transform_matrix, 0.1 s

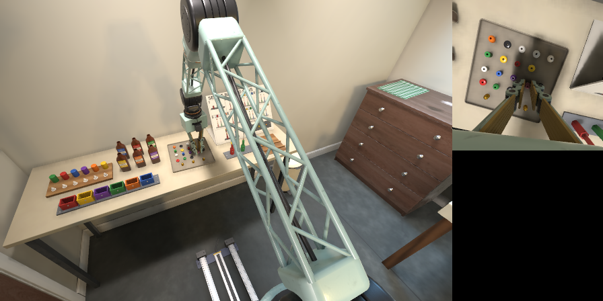R 923 -1 30, 0 0 -100, 13 -99 0, 16. Camera 57 178 803, 69 -28 -67, -38 -92 0
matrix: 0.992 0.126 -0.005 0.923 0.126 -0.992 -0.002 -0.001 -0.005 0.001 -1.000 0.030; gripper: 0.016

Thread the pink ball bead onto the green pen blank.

matrix: 0.992 0.126 -0.005 0.923 0.126 -0.992 -0.002 -0.001 -0.005 0.002 -1.000 0.036; gripper: 0.013
